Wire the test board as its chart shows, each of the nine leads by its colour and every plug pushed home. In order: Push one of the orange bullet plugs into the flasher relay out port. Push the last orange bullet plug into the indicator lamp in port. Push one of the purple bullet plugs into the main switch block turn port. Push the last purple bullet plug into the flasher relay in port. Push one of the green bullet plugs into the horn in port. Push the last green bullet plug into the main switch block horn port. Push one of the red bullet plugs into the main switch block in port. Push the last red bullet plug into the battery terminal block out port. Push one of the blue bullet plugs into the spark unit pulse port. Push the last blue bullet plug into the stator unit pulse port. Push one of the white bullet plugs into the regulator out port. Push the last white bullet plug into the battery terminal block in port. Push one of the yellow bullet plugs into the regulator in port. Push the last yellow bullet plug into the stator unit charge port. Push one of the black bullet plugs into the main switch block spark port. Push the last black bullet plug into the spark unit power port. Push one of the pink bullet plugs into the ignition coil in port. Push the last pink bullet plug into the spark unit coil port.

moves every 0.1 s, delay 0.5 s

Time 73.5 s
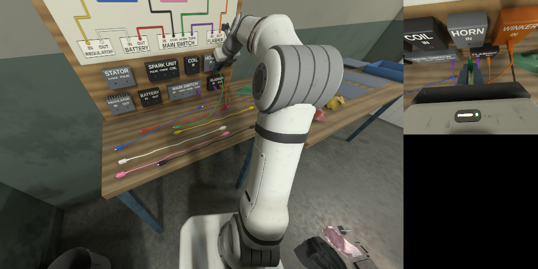C544 R517561429471578556588500547011e535522302

hold
R498498504
R496498509
R495499511
R496499509
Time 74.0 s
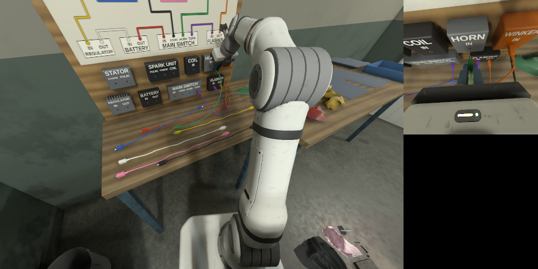C544 R516561431471577556589500546011e535523305

R496499508501500501500
R496500508
R496501508501500500500
R495501510501500500500
R494501511
R494501511502500501500
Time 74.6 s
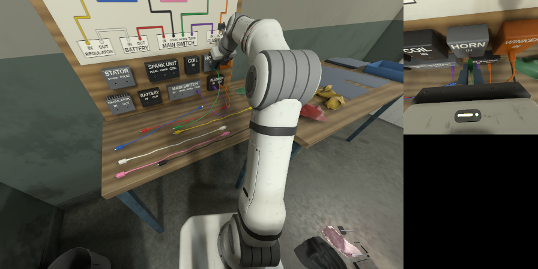C544 R515561434471578556589500546011e534525309

R498501505501500501500
R500501500501500500500
R500501499
hold
hold
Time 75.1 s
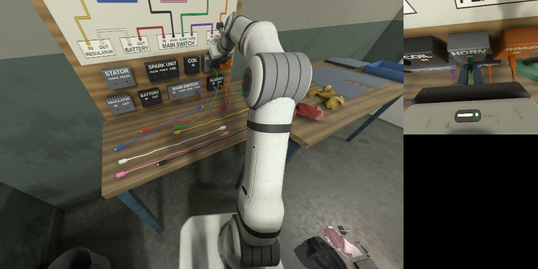C544 R513560438470577556588500547011e534527313

hold
R499501498
hold
hold
R497501504
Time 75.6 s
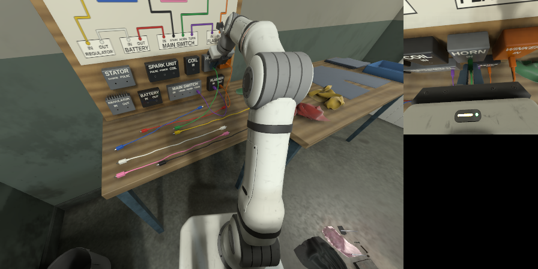C544 R513561437471577557589500546011e534526312

R496501508500499501500
R496502509
R496502508
R497502506
R498501503501500500510
R499501503
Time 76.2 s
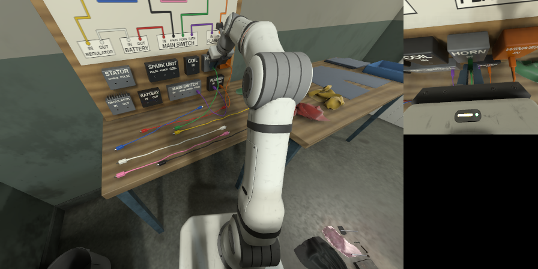C544 R513560438471577556589500546011e533526312

hold
hold
R501498498
R503492492
R505484485500499500500
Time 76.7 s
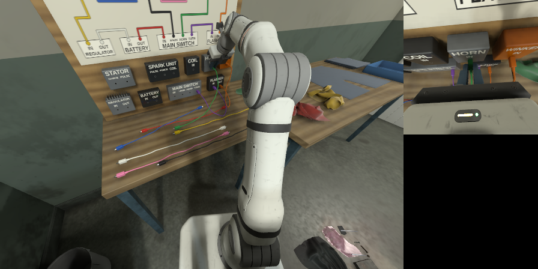C544 R513560437471578556588500547012e534526313

R502476482500494500500
R495474484500489500500
R489480486500485500500
R485489484500482500500
R485502481500481500500
